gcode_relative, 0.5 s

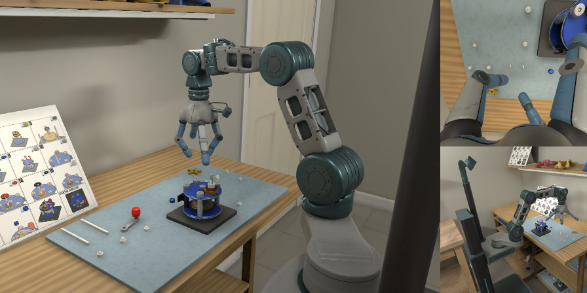R 568 -200 121, -1 1 -100, 67 74 0, 36, tips 0 -27 158, 124 0 138, 0 28 157, -124 0 138. Base. Camera -105 641 507, 55 -77 -32, -81 -58 2

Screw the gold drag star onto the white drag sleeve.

G91 G1 X64.4 Y-59.4 Z-37.9 A0.1 B-0.1 C-17.9 S36.1
